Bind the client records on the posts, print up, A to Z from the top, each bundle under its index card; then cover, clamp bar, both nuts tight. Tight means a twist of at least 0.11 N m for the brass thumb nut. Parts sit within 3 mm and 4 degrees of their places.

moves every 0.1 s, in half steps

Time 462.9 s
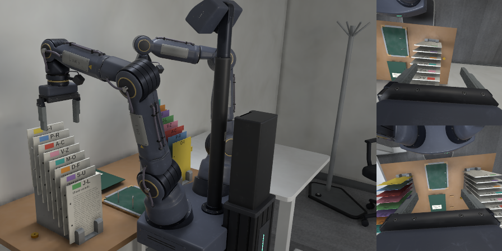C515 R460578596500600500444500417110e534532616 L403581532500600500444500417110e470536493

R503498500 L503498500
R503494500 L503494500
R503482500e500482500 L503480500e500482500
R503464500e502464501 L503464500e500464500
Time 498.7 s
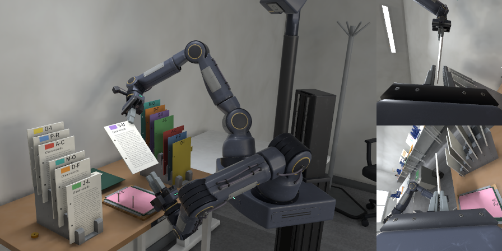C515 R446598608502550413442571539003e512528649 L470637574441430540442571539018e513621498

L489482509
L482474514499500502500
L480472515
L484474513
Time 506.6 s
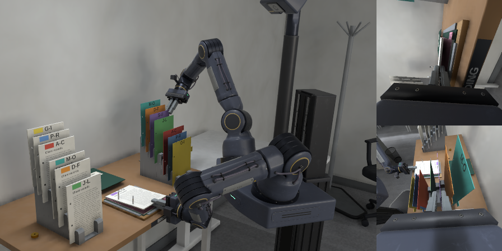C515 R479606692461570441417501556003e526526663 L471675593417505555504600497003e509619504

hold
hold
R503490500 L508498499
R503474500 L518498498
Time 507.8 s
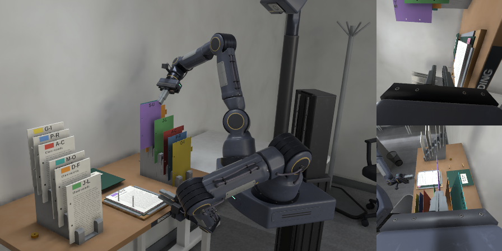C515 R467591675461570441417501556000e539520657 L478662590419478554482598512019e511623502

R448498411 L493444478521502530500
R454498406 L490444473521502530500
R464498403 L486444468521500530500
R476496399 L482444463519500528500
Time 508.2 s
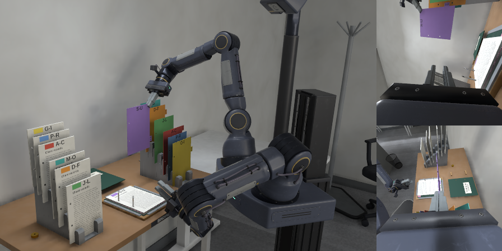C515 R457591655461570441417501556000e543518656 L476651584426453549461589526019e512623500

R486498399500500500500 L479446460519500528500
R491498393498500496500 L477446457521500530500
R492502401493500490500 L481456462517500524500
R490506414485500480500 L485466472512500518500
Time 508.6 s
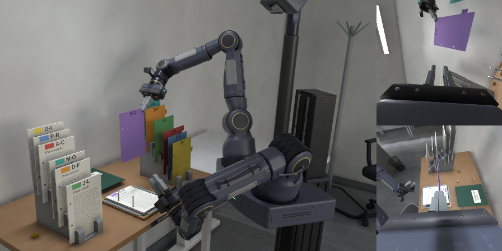C515 R454591636463571440417504556000e546518655 L471641577437435543446576536019e513622498

R488510427481500472500 L493478483509500511500
R488510445479500470500 L499490492504500505500
R490510459478500472500
R490510466478500472500
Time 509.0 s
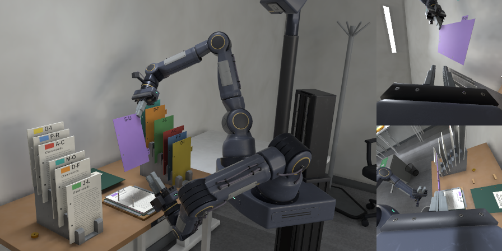C515 R451594620479567429422531553000e533520653 L470637573442429540441570540019e513621498

R488510465479500470500
R488508465479500470500
R490508463479500470500
R490508466479500470500e438526483
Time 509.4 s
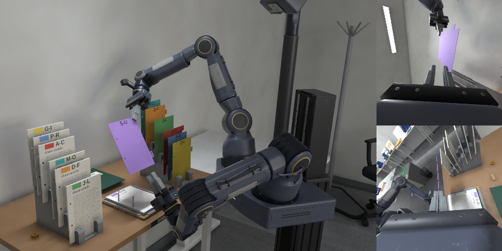C515 R448597613493559419431556547000e520524650 L470637573442429540441571540019e513621498

R490506469481500474500
R492504477486500482500
R498500486491500489500
hold
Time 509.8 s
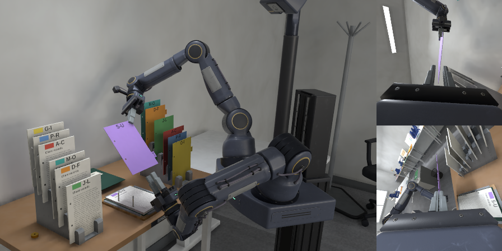C515 R446598608501550414441570540000e512528648 L470637573442429540441571540019e513621498

R502498497
hold
hold
L495490504
L489480509
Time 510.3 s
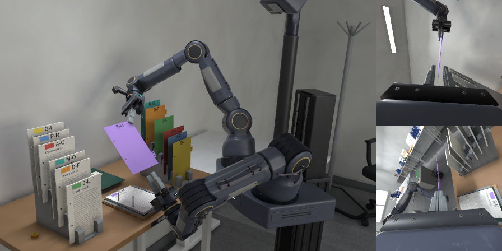C515 R446598608502550413441571540000e511528648 L469637574442429540441571540019e513621498

L481472513
L480470515
L484474513
L490482507
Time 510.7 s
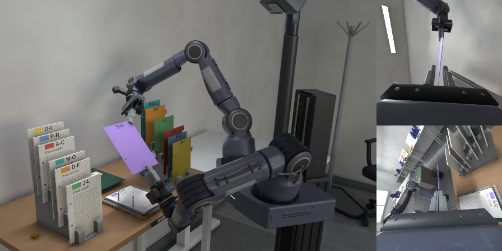C515 R446598608502550413441571540000e511528648 L465631577442429540441570540019e511618499

L495490504
hold
hold
L504498498500500500482
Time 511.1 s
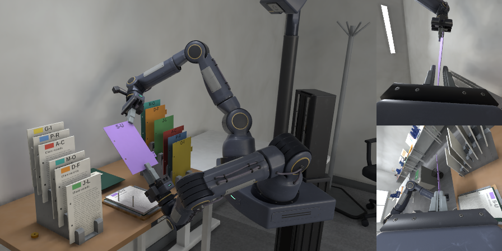C515 R446598608502550413441571540000e511528648 L464630578442429540441571540019e511617500

hold
hold
hold
hold
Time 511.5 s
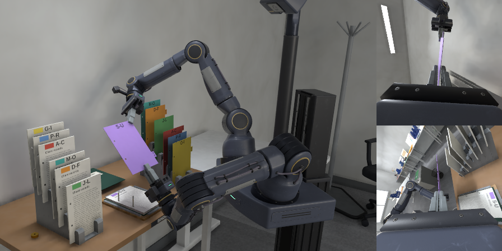C515 R446598608502550413441571539000e511528648 L464630577442429540441571540001e511617499

hold
R503498500500500500514
hold
hold
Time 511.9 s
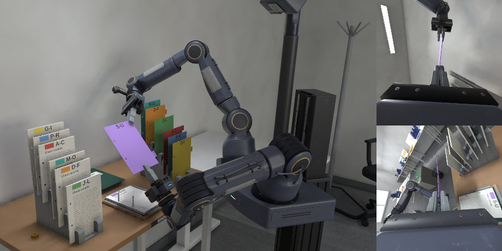C515 R446598608502550413442571539014e511528648 L464630577441429540441571540000e511617499

hold
R504496505 L504502498
R503478537502500501500 L513518495498500496500
R504466567504500505500 L523532495494500491500
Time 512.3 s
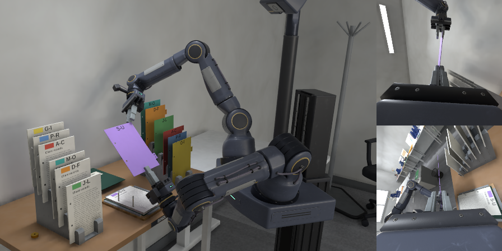C515 R446595613501550414441570540014e512528649 L465633577440431541443572539000e511617499

R513488551512498514500 L521538505487500481500e501492491
R521524515521498522500 L513538519481500472500e497480493
R524544490526498526500 L508534523479500470500
R524548487529498528500 L509536526479500468500
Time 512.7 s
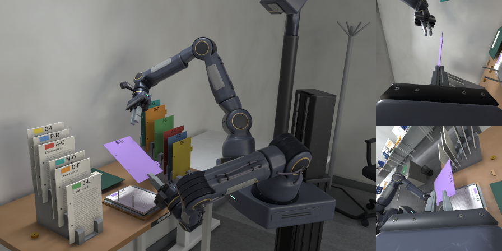C515 R449601617493563422430553549014e519525650 L468641581428451548459587528000e511615497

R523544489527496527500 L509536526479500468500
R523544489527496527500 L512538528478500469500
R523546489527498527500 L514542529478500469500
R523544489526498529500 L516548533479500468500
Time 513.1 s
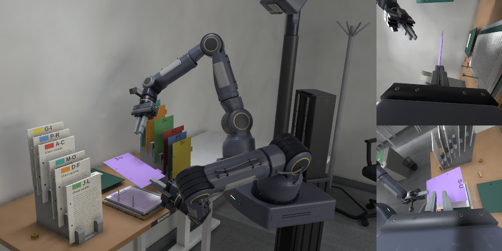C515 R454611614481574436421527555014e527521650 L470650587419478554482598512000e510611498

R523544489526498529500 L518556540479500468500
R523542489526498526500 L520560544479502470500
R517534493522498521500 L519552538483502476500
R512520494516498516500 L516536526488500482500
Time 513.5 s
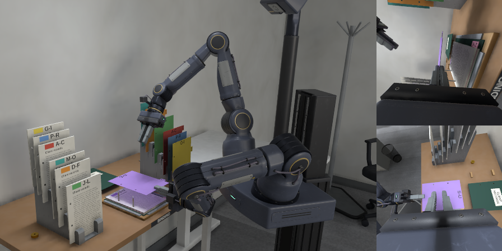C515 R457619613469579447417505556014e533519651 L473661595417500556500600500000e508611504

R507510497 L510518514
R504502498
hold
hold
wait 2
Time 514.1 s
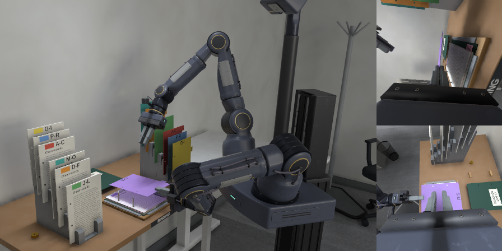C515 R458620612466580450417500556014e534519651 L474663597417505556504600498000e507611506

R483488490500500500504 L497500493
R459478478499500502500 L493500485
R440472467496500502500 L490500483
R428466463495500504500 L490498483
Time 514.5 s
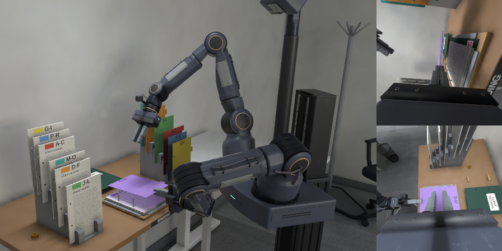C515 R450617608466579449417500556018e529520649 L473664595417505556504600498000e508610504

R422462461495500504500 L492500484
R420460460495502504500 L495500489
R421460459 L499500494
R426462459495500504500 L500502497
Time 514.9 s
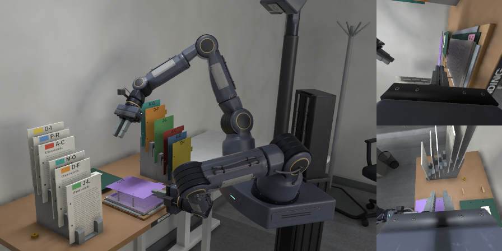C515 R432609600464577446417501556018e519523642 L471664592417505556504600498000e508609502

R425462461495500504500 L501506498
R422462461495500504500 L503508500
R423462460495500504500 L501508498
R423462460495500504500 L501508498
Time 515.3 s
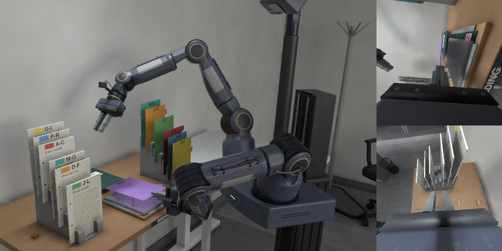C515 R415601591463574444417502556018e509528635 L471666592417505556504600498000e508611503

R423462460495500504500 L503506500
R423464463495502504500 L503504500
R442472471497502505500
R461478479498500503500
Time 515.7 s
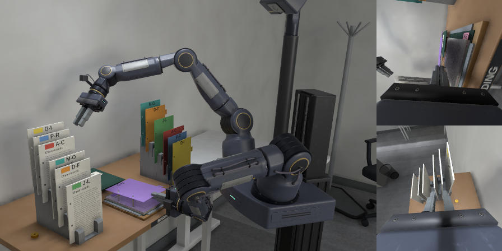C515 R399594583462572442417502556018e498536628 L471667592417505556504600498000e508612503

R481486489
hold
hold
hold
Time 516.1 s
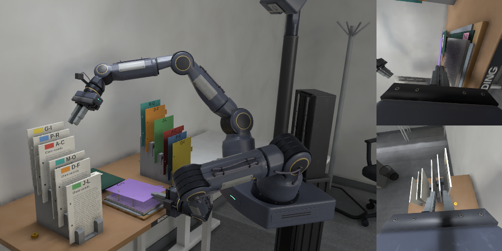C515 R396593582462571441417502556018e496538627 L471667592417505556504600498000e508612503

R499506492 L503508500
R493516483 L503518500
R487528476 L501526498
R487530474499500502500 L501528498
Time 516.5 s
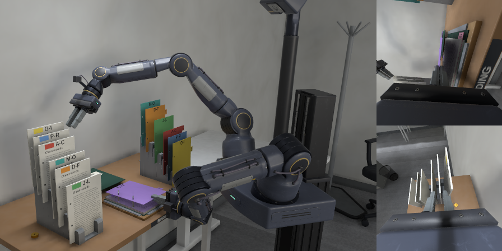C515 R395596579462571441417502556018e494540625 L471670592417504556504600498000e508614504

R489526477 L503524500
R493516485 L503516500
R499506492
L502502501
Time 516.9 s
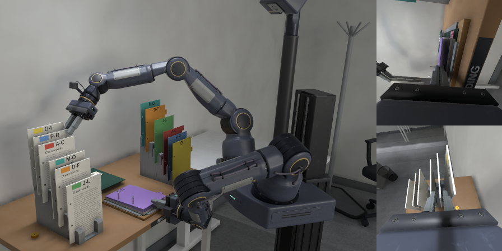C515 R392601575461570441417501556018e491543623 L471675592417504556504600498000e509617505

R503498500
R503498500500500500482 L503500500500500500514
L503498500500500500507
R503498500
hold
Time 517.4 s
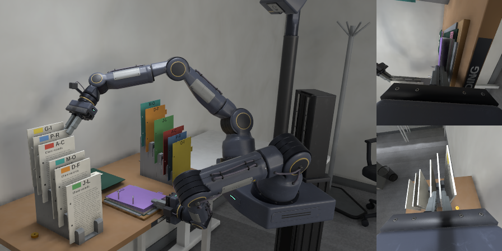C515 R392601575461570441417501556004e491543623 L471675592417505556504600498001e509617505

hold
hold
hold
hold
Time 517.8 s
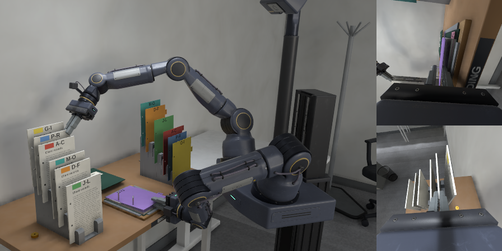C515 R392601575461570441417501556003e491543623 L471674592417504556504600498008e509617505

hold
hold
R503496500 L503498500
R503482500 L511498498
R505466503 L522498496
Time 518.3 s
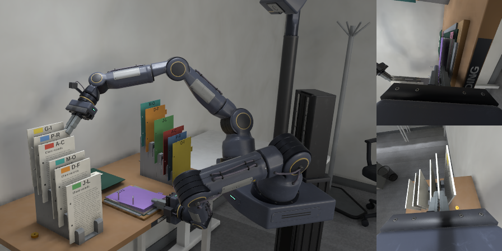C515 R392600575461571441417502556003e491543623 L472675592417505556504600498004e509617505

R519454521 L535496496
R536458543 L539490493502500504500
R550472565 L529472494508500513500
R556490579500500500500 L515454493515500523514
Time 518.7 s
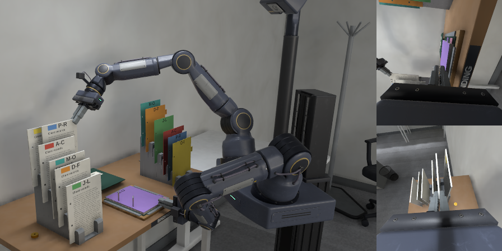C515 R398592584461570441417501556003e498536629 L478672591417500556500600500004e510619504

R562498586 L504446491519500528500
R563498587 L500446490521500530500
R564498582500500497500 L498446486521500530500
R567500578495500494500 L496444482521500530500
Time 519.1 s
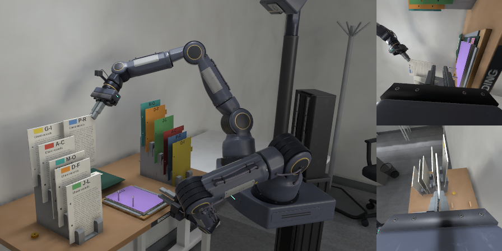C515 R410592600461570441417501556003e510528640 L479662589419478555482598513018e511622502

R569506554489498485500 L492444477519500528500
R565510529483498476500 L488446472519500528500
R559510507480500469500 L483446466519500528500
R552508496479500468500 L481446462519500528500
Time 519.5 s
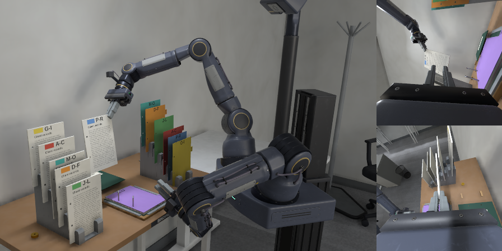C515 R425594611473569433419521555003e515526646 L475649583428451549460587527018e512621500

R550508492479500470500 L477448459521500530500
R550508492479500470500 L476448458519500528500
R550508492479500470500 L483458466515500523500
R549508493479500470500 L490472476511498515500
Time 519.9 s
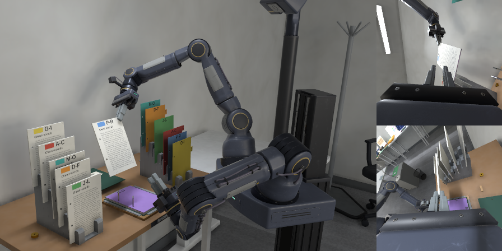C515 R435596609487562423427547550003e514527648 L471639575439432542444573538018e512620499

R550508492478500469500 L497486488
R547506492479498470500 L501494496500500503500
R537504492485498477500
R525502496489500485500
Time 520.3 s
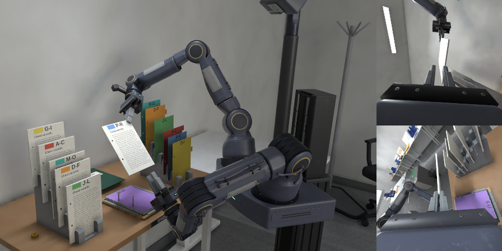C515 R444598608500552415439568541003e512528650 L470637573442429540441571539018e512620498

R514498498
R508498499
R504498498500500500500
hold
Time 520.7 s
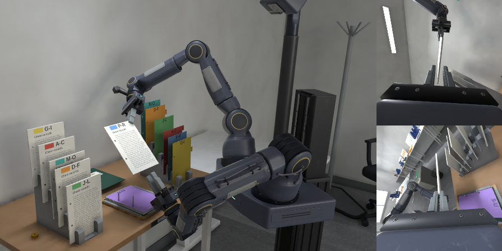C515 R446598608501550413441571540003e512528650 L470637573442429540441571539018e512620498

L500498500
L495490504
L489482509
L484476513
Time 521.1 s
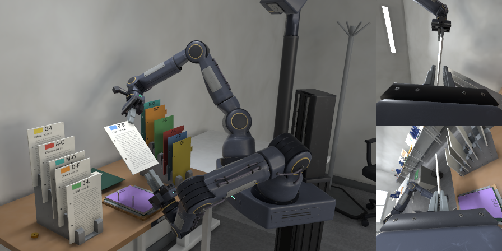C515 R446598608501550413441571540003e512529650 L468635575442429540441571539018e512619499

L480472515
L482474512
L487482508
L495490504502498501500
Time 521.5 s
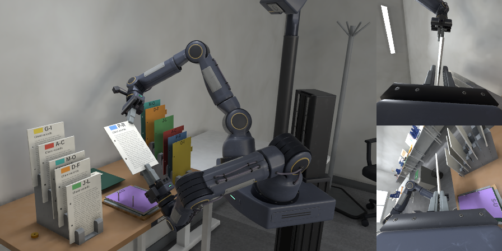C515 R446598608501550413441570540003e512529650 L464630577442429540441571539018e510616500

hold
hold
L502498497499500502482
R503498500
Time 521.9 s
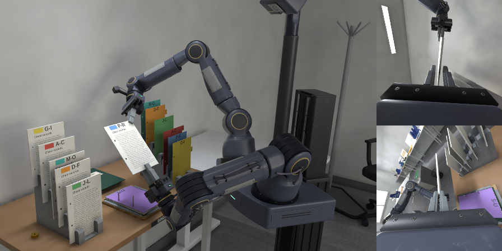C515 R446598608501550413441570540003e512529650 L464630577442429539440570539018e510617500

hold
L503498500
hold
hold
R503498500500500500515
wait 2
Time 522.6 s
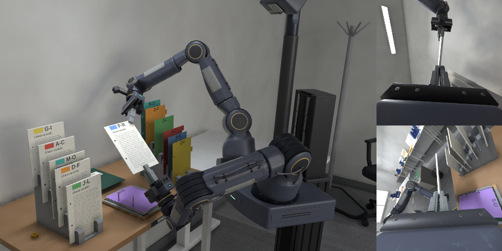C515 R446598608502550413441571540003e512529650 L464630577442429539440570539003e510617500

hold
hold
hold
R504494505 L504502498500500500500
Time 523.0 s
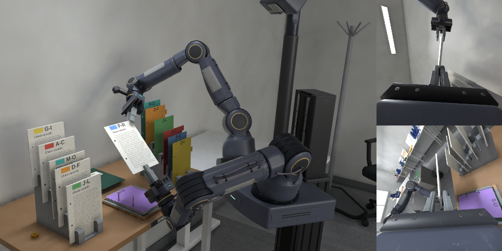C515 R446598608502550413441571540018e512529650 L464630577442429540441570539003e510617500

R503478537502500501500 L515516496498500496500
R505466565504500505500 L523532495494500491500
R512490548512498514500 L521536505487500481500
R520526514521498522500 L513534516483500473500
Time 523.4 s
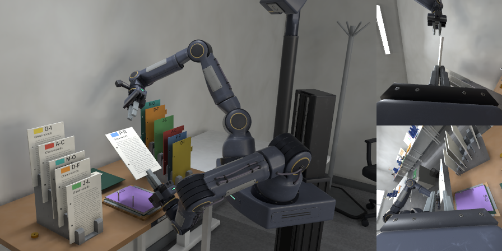C515 R446594617500552415439568541018e515527652 L467635577438434542445575536003e511617498

R524544490526498526500 L510532524480500469500
R526546487527498527500 L510534527479502468500
R524546487529496528500 L510536527478502469500
R523544489527496527500 L510538527479500470500e493478507
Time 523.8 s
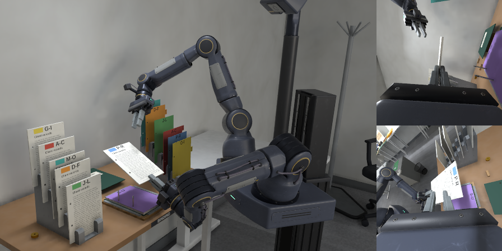C515 R451605616489568428426543552018e524523651 L469644583424461552468592521003e511613497

R523544489526498529500 L514540529480500469500e491480513
R523544489526498529500 L517546534479500468500
R521542491526498526500 L518552540479500470500
R520542490526498526500 L520556544481500472500
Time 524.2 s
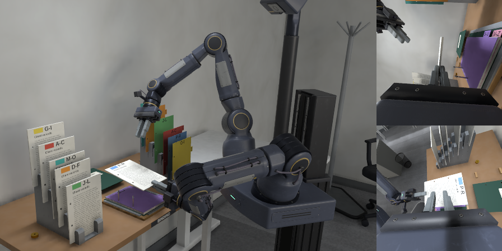C515 R455613614477576439419519556018e531520652 L471653589418486555488599508003e509610501

R516534492522498521500 L519550538485500477500
R513522495514498515500 L516536526490500483500
R508510496507500507500 L511518513494500491500
R504502498
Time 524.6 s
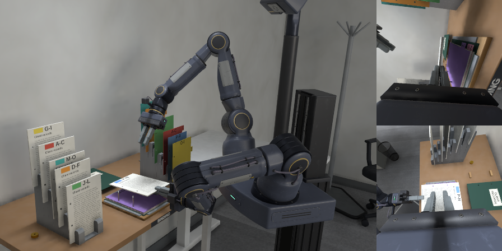C515 R458620612466579450417500556018e534520652 L474663597417505556504600497003e507611506

hold
hold
hold
R516482516495500504496 L496498492
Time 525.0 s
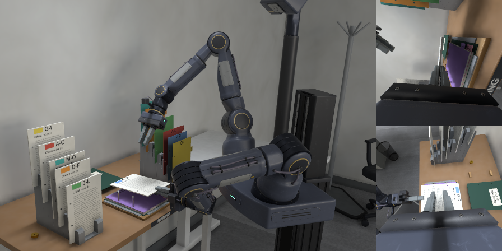C515 R458620613466579449417500556018e534520652 L474663597417505556505600497003e507610506

R529464535490500507500 L490498486
R544454556486500510500 L490496483
R552458569484500508506 L488496482
R556472577489500505500 L492498484
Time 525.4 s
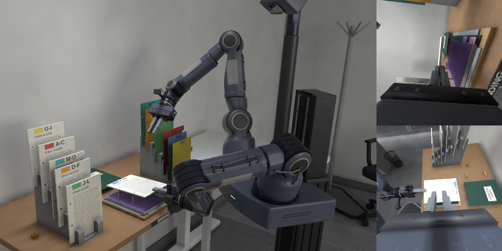C515 R467611626461571442418501557014e548518656 L472663593417505556504600497003e507609504

R560486582496498502500 L494500488
R562494586497498500500
R562498586 L501500496
R562500589 L502504497
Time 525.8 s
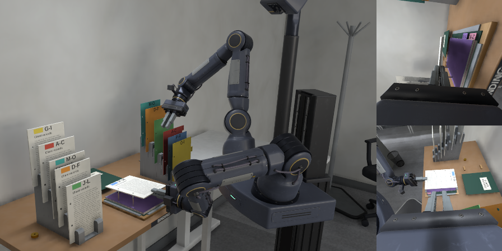C515 R480610645461570440417501556014e556518655 L471664592417505556504600497003e508608503

R562500586 L501508498
R562500586 L501508498
R564500590 L501508498
R563502587 L503506500
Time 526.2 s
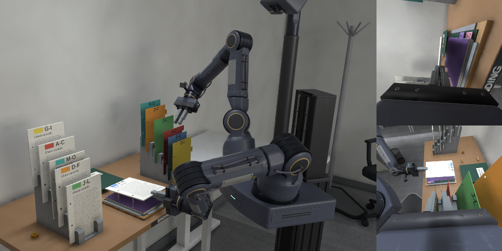C515 R493610664461570440417501556014e555517654 L471666592417505556504600497003e508609503

R560502585 L502504501
R548500566
R535500547
R519500521
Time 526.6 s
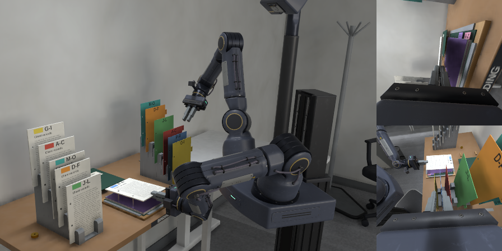C515 R502611677461570440417501556014e547518656 L471666592417505555505600497003e508610503

hold
hold
hold
R502512501 L503506500
R502528501 L503516500
